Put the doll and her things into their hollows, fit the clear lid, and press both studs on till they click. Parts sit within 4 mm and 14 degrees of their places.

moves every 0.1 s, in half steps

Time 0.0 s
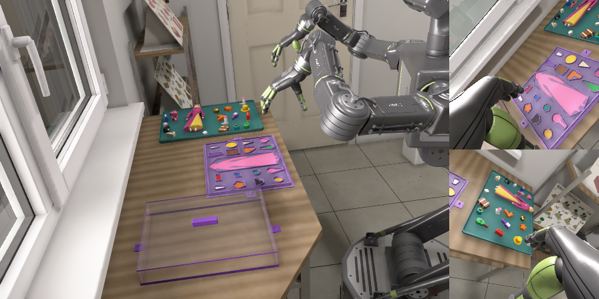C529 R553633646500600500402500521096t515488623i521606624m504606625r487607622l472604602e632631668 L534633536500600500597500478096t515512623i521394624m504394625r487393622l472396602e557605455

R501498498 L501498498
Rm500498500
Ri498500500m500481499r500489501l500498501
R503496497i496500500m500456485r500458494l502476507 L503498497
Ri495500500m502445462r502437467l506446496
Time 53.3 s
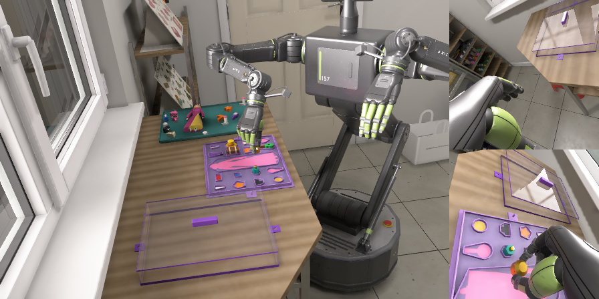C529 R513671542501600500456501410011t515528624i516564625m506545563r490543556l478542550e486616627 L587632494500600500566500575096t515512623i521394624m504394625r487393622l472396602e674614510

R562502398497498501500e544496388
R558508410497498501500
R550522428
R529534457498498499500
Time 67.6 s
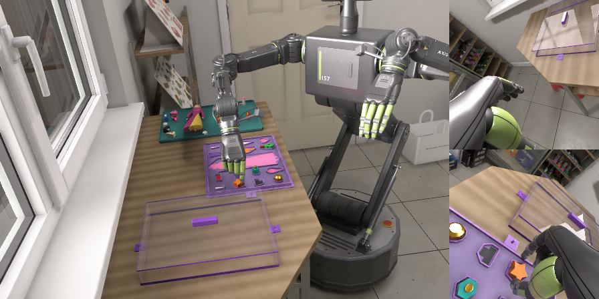C529 R495678520500600500508500400021t514522624i515572625m507543571r490540561l478541555e488622620 L587633494500600500566500575096t515512623i521394624m504394625r487393622l472396602e674613511

R475450568498526499500r500500502e473452569
R461476603500540500500t501494500i500506500m500500502r500500502e466464600
R455492622501546498500t501484500i500515500r500500502l500500502e469480616
R455496622500546500500i500513500r500500502e479488613
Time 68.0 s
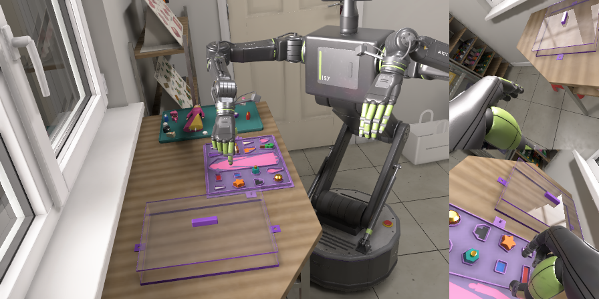C529 R488671540500600499483499402030t515516624i515579626m506543574r490540563l478541557e482614640 L587633494500600500566500575096t515512623i521394624m504394625r487393622l472396602e674613510

R455500622500546500500r500500502e488494612
R457500621501546498500l500499501e496502606
R457498621503546499500r500501501e503504602
R455498622502546501500e511508605
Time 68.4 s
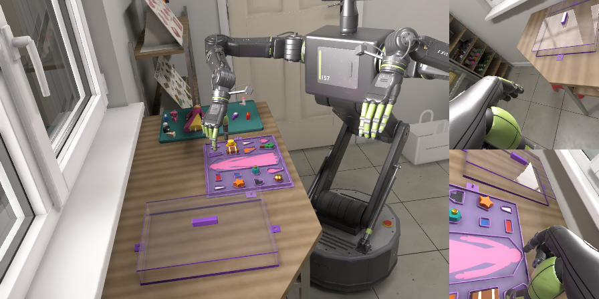C529 R479671566500600499450499413044t515506624i515587625m506543574r490540565l478540559e481614664 L587632494500600500566500575096t515512623i521394624m504394625r487393622l472396602e674613510

R452500623502548501500l501499500e518510603
R455498620502546501500
R455498622503546499500
R455498622501546498500
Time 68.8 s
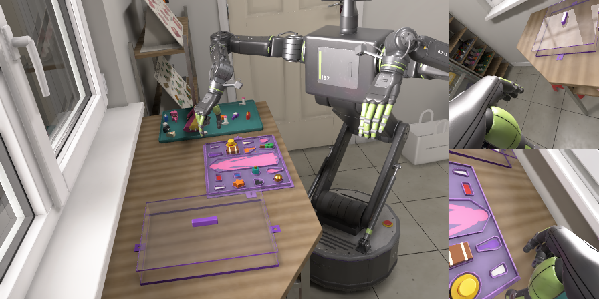C529 R469671592500600499423499436044t515506624i515587625m506543574r490540566l479539559e487617686 L587632494500600500566500575096t515512623i521394624m504394625r487393622l472396602e674613510

R455500622500548500500
R455500622502548501500l500500501
R455498620502546501500
R456498618502546501500
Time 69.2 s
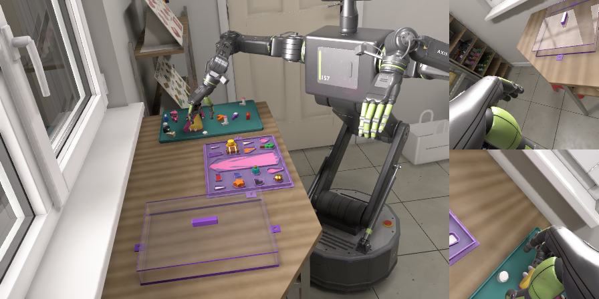C529 R458671622500600498404499471044t515506624i515587625m506543574r490541566l479539560e500623707 L587632494500600500566500575096t515512623i521394624m504394625r487393622l472396602e674613510

R459500611503542499500
R462500601502538501500
R468506582502532501500
R478514560500524500500e525514521
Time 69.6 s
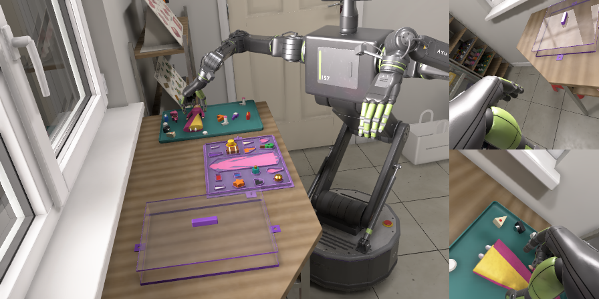C529 R451672641500600499400500495044t515506624i515587625m506543574r490541566l479539560e507625714 L587632494500600500566500575096t515512623i521394624m504394625r487393622l472396602e674613510

R486516535500514500500
R495516515500506500500
R499510502502502501500
hold
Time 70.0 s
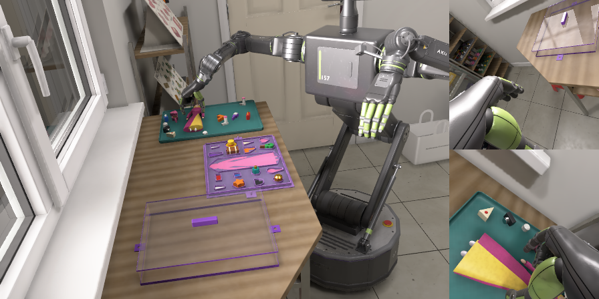C529 R449675646500600499400500502044t515506624i515587625m506543574r490541566l479539560e508626715 L587632494500600500566500575096t515512623i521394624m504394625r487393622l472396602e674613510

hold
R502498501
R502500501
R502516501
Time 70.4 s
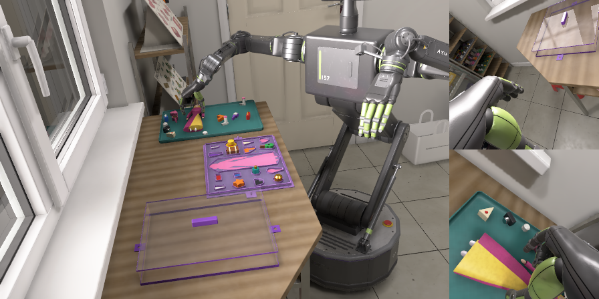C529 R449676646499600499400499502044t515506624i515587625m506543574r490541566l479539560e508626715 L587632494500600500566500575096t515512623i521394624m504394625r487393622l472396602e674613510

R502532501
R503540499
R501540498t500501500
R500530500t500506500i500495500m500500499l500500499
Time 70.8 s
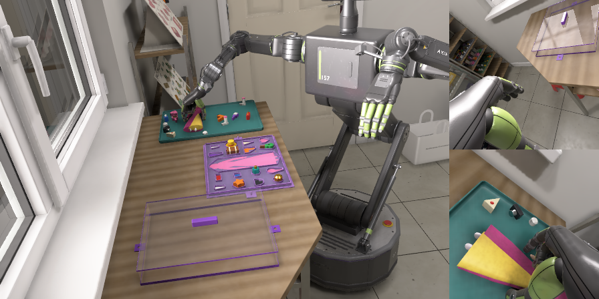C529 R449685646500600499400500502042t515507624i515586625m506543574r490541566l478539560e508626715 L587632494500600500566500575096t515512623i521394624m504394625r487393622l472396602e674613510

R502518501t500505500m500501500
Rt500505500i500495500
Rt500504500i500495500m500500501l501500500
R501498498i500495500
Rt500499500i500499500
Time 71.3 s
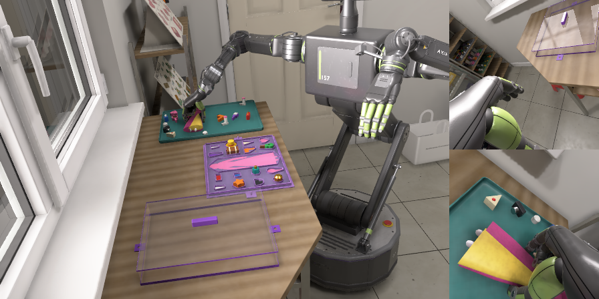C529 R449686646500600499400500502036t515511624i515580626m506544575r490541566l479539559e508626715 L587632494500600500566500575096t515512623i521394624m504394625r487393622l472396602e674613510

Rt500506500i501494500m500500499
Rt500513499i501488499m500500497r500500497l500500498
Rt501518498i502483498
R502496501i501484497m500500497r500500497l501500497
R502484501t501518498i501481497m500500497r500500497
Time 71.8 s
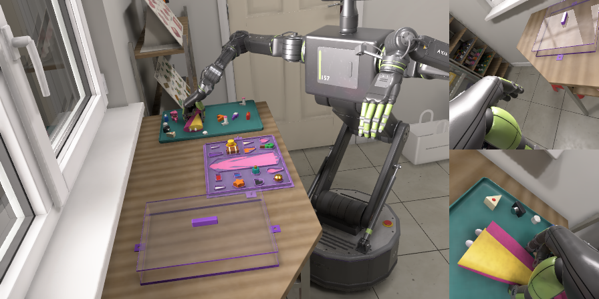C529 R449686646500600499400500502032t515514624i515578625m506544572r490541563l479539557e508626715 L587632494500600500566500575096t515512623i521394624m504394625r487393622l472396602e674613510

R501468498t501518497i501482497m500500497l501501498
R502444494500498500500t501519497i502483497m500500497r500500497l500500498
R509428486500492500500m500500497l500500498
R533442452500474500500m500500497r500501497l500500498
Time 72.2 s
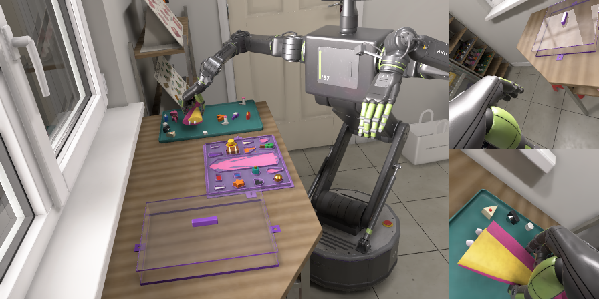C529 R450676644499600499400499500032t515514624i515577625m506544568r490540560l479539554e508626715 L587632494500600500566500575096t515512623i521394624m504394625r487393622l472396602e674613510

R556466415500456500500
R564484397501446498500m500500497r500501498l500501498
R565494393501444498500
R568498392500444500500m500501498r499501498
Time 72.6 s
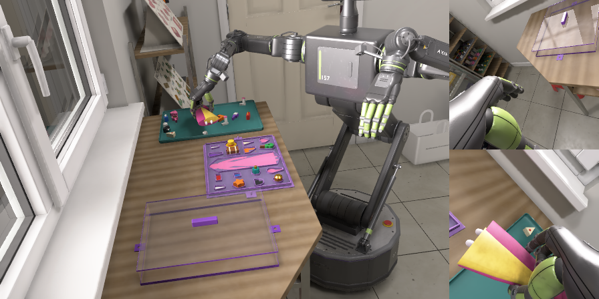C529 R463672624500600499407500463032t515514624i515577625m506544564r490541557l479540552e502623709 L587632494500600500566500575096t515512623i521394624m504394625r487393622l472396602e674613510

R569498395500444500500
R569498395498444499500m500501499r500501499l500501499
R567498394498444499500e455478432 Le499500502
R567498396498444499500
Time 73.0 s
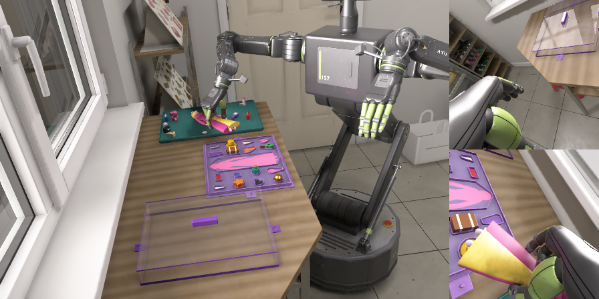C529 R477672601500600500431500428032t515514624i515577625m506545563r490542556l478541551e492620696 L587632494500600500566500575096t515512623i521394624m504394625r487393622l472396602e674613510

R567494396498444499500
R569498396500444500500
R567498396500444500500
R567498396498444499500
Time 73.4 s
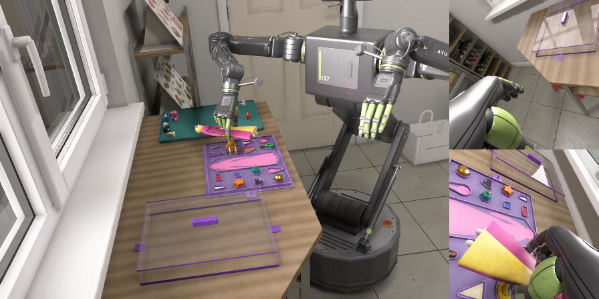C529 R492672578500600500467500406032t515514624i515577625m506545563r490542556l478541551e484615676 L587632494500600500566500575096t515512623i521394624m504394625r487393622l472396602e674613510

R566498398498446499500e484484391
R558508408498450499500e491488402
R549518424498458499500
R530534455498476499500
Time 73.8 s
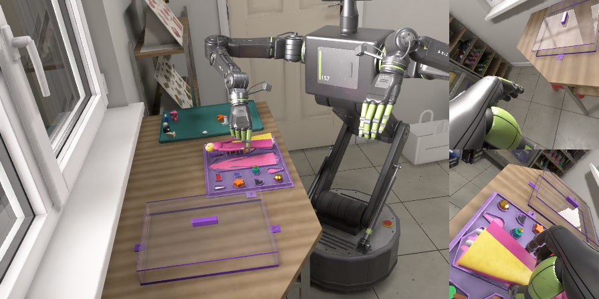C529 R505674557500600500504500400032t515514624i515577625m506545563r490542556l478541551e481613654 L587633494500600500566500575096t515512623i521394624m504394625r487393622l472396602e674613510

R512544483498490499500
R500536500
R497518503
hold
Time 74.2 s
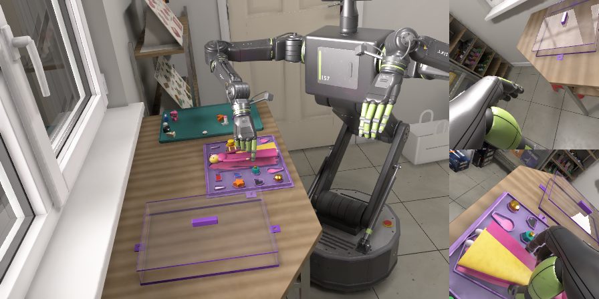C529 R506681555500600500509499400032t515514624i515577625m506545563r490542556l478541551e481617650 L587632494500600500566500575096t515512623i521394624m504394625r487393622l472396602e674613511

hold
R501498503
hold
R499498502
R497500501
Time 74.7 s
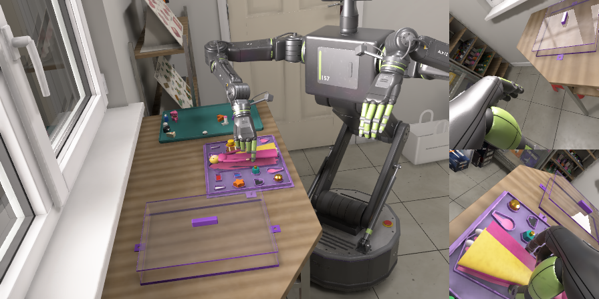C529 R506682555500600499508499400032t515514624i515577625m506545563r490542556l478541551e481617650 L587633494500600500566500575096t515512623i521394624m504394625r487393622l472396602e674613511

R496504501500502500500
R497508501t502518497r499501500
R499510502
R499510502
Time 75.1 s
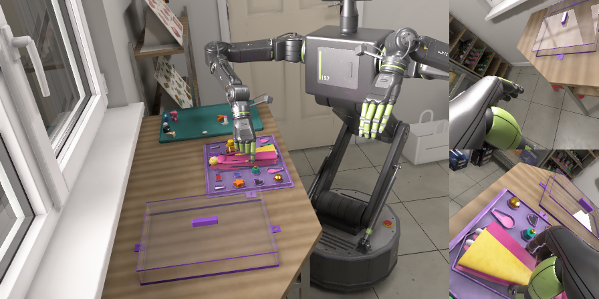C529 R505684555500600499507499400032t516514624i515577625m506545563r490543556l478541551e481618650 L587633494500600500566500575096t515512623i521394624m504394625r487393622l472396602e674613511

R499508502t501514498i501488498
Rt500505500i500496500
Rt500499500i500501500
R502498501t500497500i500503500
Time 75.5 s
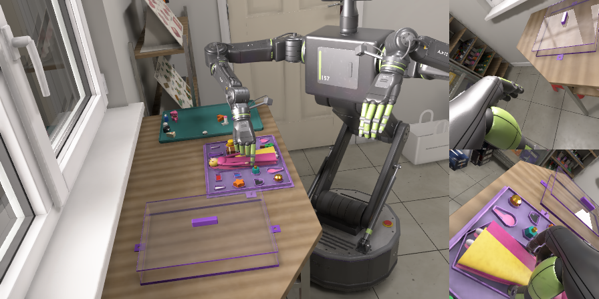C529 R505685555500600499507499400034t516513624i515579625m506545563r489543556l478541551e481619650 L587633494500600500566500575096t515512623i521394624m504394625r487393622l472396602e674613511

Rt500495500i500504500
Ri500506500m500499505r500498504l500500503
Rt499496500m500499506r500499504l500499503
Rt499496500i500502500m500500506r500499505l501498506
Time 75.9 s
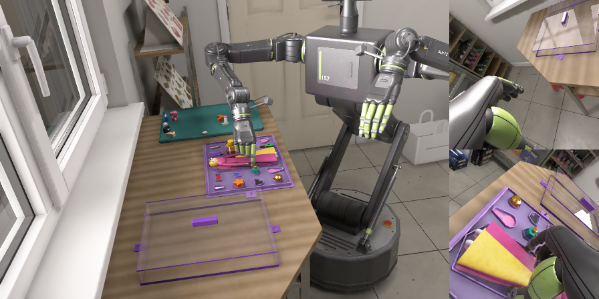C529 R505685554500600499507499400039t516510624i515584625m506544567r490542559l478541553e481619650 L587633494500600500566500575096t515512623i521394624m504394625r487393622l472396602e674613511

R499496504t499496500m500500506r500500502l501499503
R499486504m500499505r500500502l500500503
R501472504t499496500r500500502l500500502
R500448506t500498500m500500502
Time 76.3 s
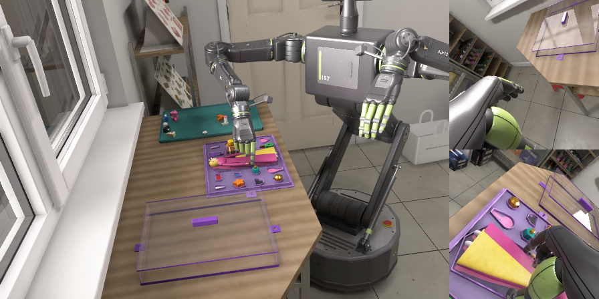C529 R505682555500600499507499400043t515506624i515585625m506543573r490542562l478540557e481618651 L587633494500600500566500575096t515512623i521394624m504394625r487393622l472396602e674613511

R495434515501500498500t500502500r500500502e501468522
R483444549500504494500l501500501e501476559
R474466588501508492500t500505500i500495500r500499502l501499502e504494601
R473484611499510489500t500510500
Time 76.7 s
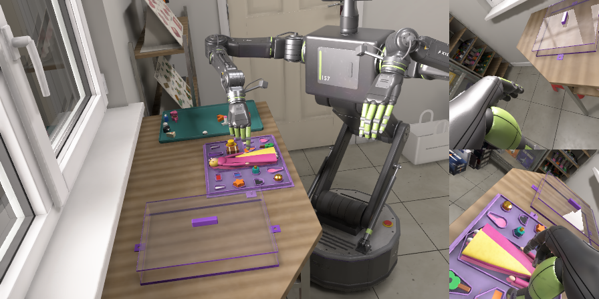C529 R502671565504600499504499400040t515508624i515584625m506544574r490541565l479539559e481614663 L587633494500600500566500575096t515512623i521394624m504394625r487393622l472396602e674613511

R477496617500508487500t500504500i500495500
R484500617502508488500t500503500i500495500
R493500614502510488500t500502500
R499498616501510490500t500503500i500498500
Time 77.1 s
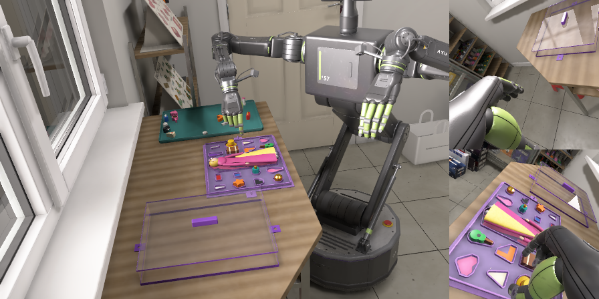C529 R499671590512599498497499400031t515514624i515577625m506544574r490541566l479539560e489619690 L587632494500600500566500575096t515512623i521394624m504394625r487393622l472396602e674613511

R503500617499508489500t501503500i501496500l500501499
R507500616500508487500t500501500i500500501l500501500
R512500616500510487500i500501500
R514500615501508490500e606532593
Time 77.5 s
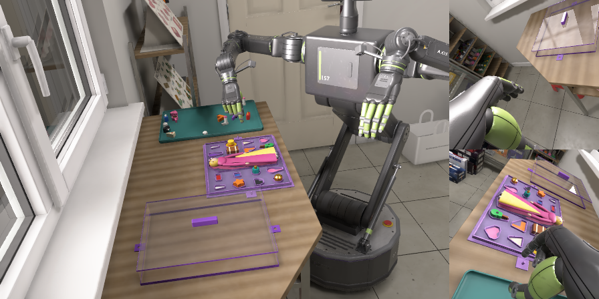C529 R501671615520598496490498401028t515517624i515576626m506544574r490541566l478539560e508625715 L587632494500600500566500575096t515512623i521394624m504394625r487393622l472396602e674613510

R517500613501508490500e615538579
R517500605500508487500
R518502597499508489500
R514510577501506492500
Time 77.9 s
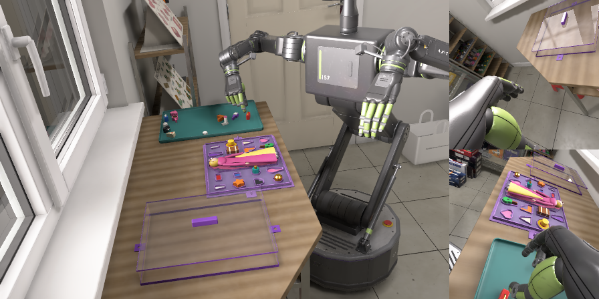C529 R505671638527596493483498401029t515517624i515577625m506544574r490541566l478539560e533632729 L587632494500600500566500575096t515512623i521394624m504394625r487393622l472396602e674613511

R511516556502504494500e561514519
R504518531501502496500
R502516513
hold
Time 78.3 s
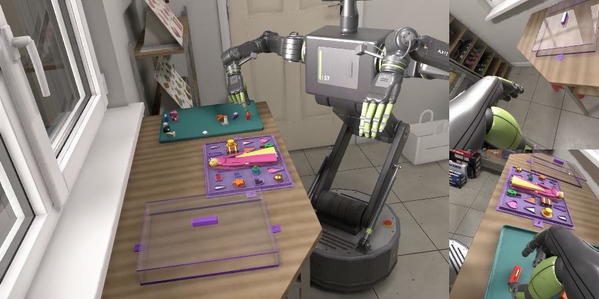C529 R507675646529595493481498402029t515517624i515577625m506544574r490541566l478539560e542634731 L587632494500600500566500575096t515512623i521394624m504394625r487393622l472396602e674613510

R498502499
hold
hold
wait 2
R499500497
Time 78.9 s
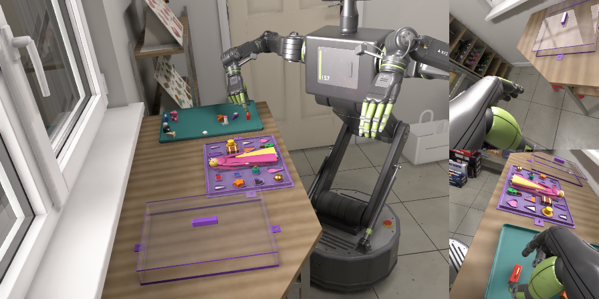C529 R507676646529595493481499402029t515517624i515577625m506544574r490541566l478539560e542634731 L587632494500600500566500575096t515512623i521394624m504394625r487393622l472396602e674613510

R499500496
R499500496
hold
hold
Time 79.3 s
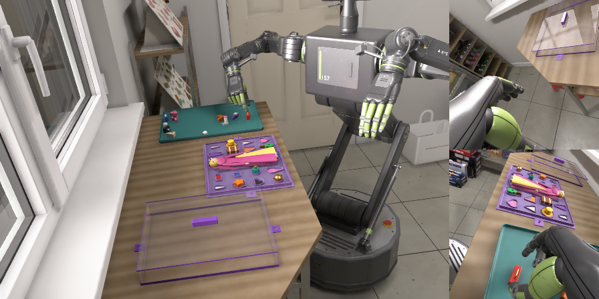C529 R507676646529595493481499402029t515517624i515577625m506544574r490541566l478539560e542634731 L587632494500600500566500575096t515512623i521394624m504394625r487393622l472396602e674613510

R500514500
R500530500
R500536500501500498500
R500536500t500503500i500497500
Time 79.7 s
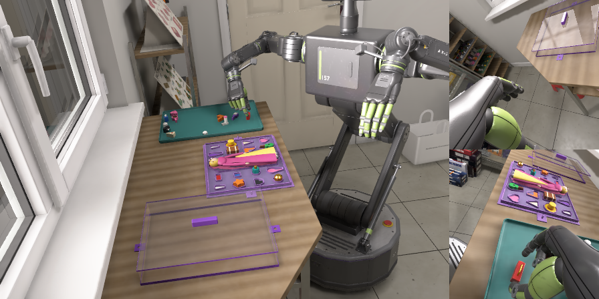C529 R507682646530595493481499402029t515517624i515577625m506544574r490541566l478539560e542634731 L587632494500600500566500575096t515512623i521394624m504394625r487393622l472396602e674613510

R498526499t500505500i500496500m500500499l501500499
R500514500i500496500m500500501l501500500
R501506498t500505500i500496500m500500501
Rt500504500i500496500
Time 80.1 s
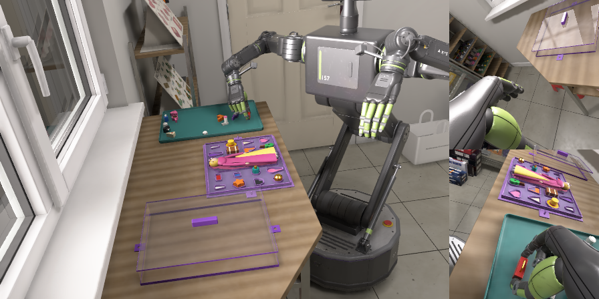C529 R507685646530595493481499402021t515522625i515572625m506543575r490541566l479539560e541634731 L587632494500600500566500575096t515512623i521394624m504394625r487393622l472396602e674613510

Rt500504500i500496500
Rt500504500i500496500
Rt500501500i500499500
Rt500505499i500495499m500500498r500500499l500500499
Rt501510498i501490498m500500497r500500497l500500497
R500496500t501511497i501489497m500500497
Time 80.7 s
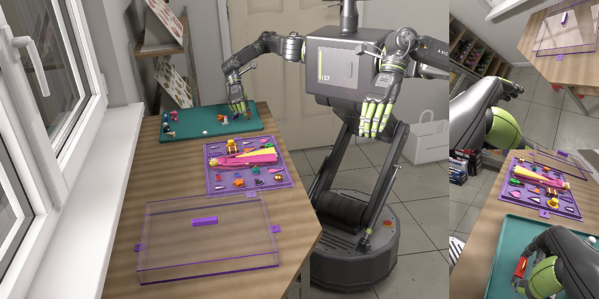C529 R507685646530595493481499402016t515525624i515569625m506544572r490541563l479540557e541634731 L587632494500600500566500575096t515512623i521394624m504394625r487393622l472396602e674613510

R498486499t501512497i501488497m500500497r500500497l501500497e504504501
R499470497t501512497m500500497r500500497l501501498e502502501
R500446494m500500497l501501498e496500499
R497432484500498500500m500500497r500500497l500500498e480496496
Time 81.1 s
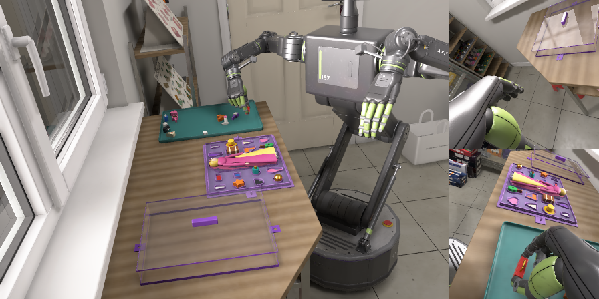C529 R507675645530595493482499402016t515525624i515569625m506544568r490541560l479540555e540634731 L587632494500600500566500575096t515512623i521394624m504394625r487393622l472396602e674613510

R484444446500496500500e431488479
R473468404500494500500m500500497r500501497l500500498e384478457
R467486384500492500500
R466496381500492500500m500500497r500501498l500501498
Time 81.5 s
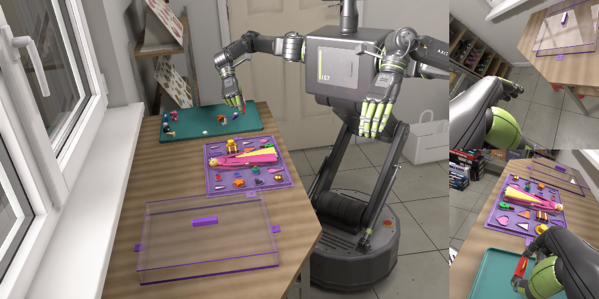C529 R501670626530595495487499401016t515525624i515569625m506544565r490541558l478540553e520630723 L587632494500600500566500575096t515512623i521394624m504394625r487393622l472396602e674613511

R469500380500494500500
R471500380500494500500
R470500382500492500500m500501499r500501499l500501499
R469500380499492502500
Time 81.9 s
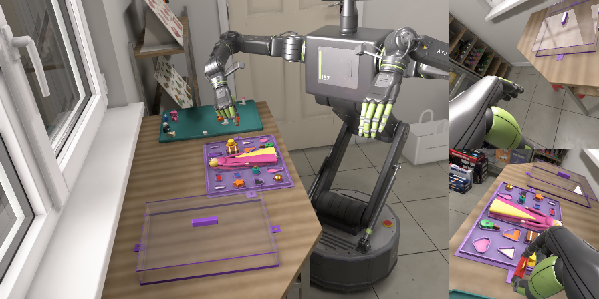C529 R494670600531595498493500400017t515525624i515569625m506544563r490542556l478542551e496622702 L587632494500600500566500575096t515512623i521394624m504394625r487393622l472396602e674613510

R466500381497494501500e436470383
R468500382497494501500
R468500382499492502500
R468500382499492502500
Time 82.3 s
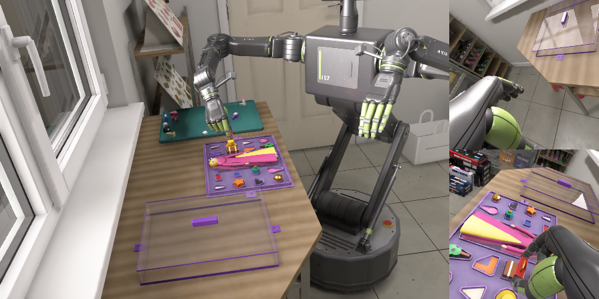C529 R487670574532595500499500400017t515525624i515569625m506545563r490542556l478542551e483617675 L587632494500600500566500575096t515512623i521394624m504394625r487393622l472396602e674613511

R467500384499494502500
R467500384497494501500e492500373
R467500384497492501500
R467500385499492502500
